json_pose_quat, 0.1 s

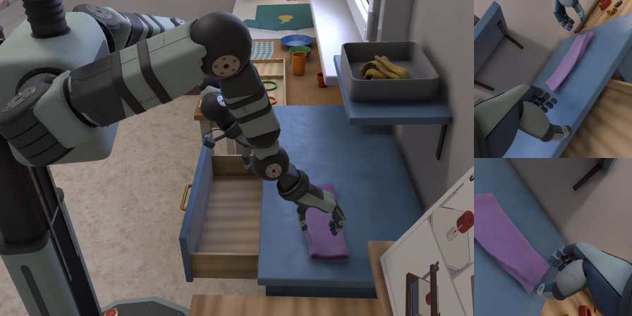R 529 -130 860, 1 -1 -100, 100 -8 1, 46, tips 12 10 104, 18 68 105, 4 69 105, -11 69 102. L 439 125 834, 11 -6 -99, -93 35 -12, 46, tips 13 -10 105, 18 -69 105, 4 -69 106, -10 -69 102. Base. Camera 337 -849 1537, 3 83 -56, 100 -8 -6
{"right": {"position": [0.529, -0.130, 0.860], "rotation": [0.007, 0.734, 0.680, 0.001], "gripper": 0.046, "thumb": [0.012, 0.010, 0.104], "index": [0.018, 0.068, 0.105], "middle": [0.004, 0.069, 0.105], "ring": [-0.011, 0.069, 0.102]}, "left": {"position": [0.439, 0.125, 0.834], "rotation": [0.029, -0.569, 0.820, -0.055], "gripper": 0.046, "thumb": [0.013, -0.010, 0.105], "index": [0.018, -0.069, 0.105], "middle": [0.004, -0.069, 0.106], "ring": [-0.010, -0.069, 0.102]}, "base": [0.000, 0.000, 0.000]}

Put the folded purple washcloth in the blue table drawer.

{"right": {"position": [0.530, -0.131, 0.854], "rotation": [0.006, 0.734, 0.679, 0.001], "thumb": [0.012, 0.011, 0.104], "middle": [0.004, 0.068, 0.105], "ring": [-0.011, 0.068, 0.102]}, "left": {"position": [0.485, 0.098, 0.837], "rotation": [0.010, -0.588, 0.808, -0.025], "index": [0.018, -0.068, 0.106]}}
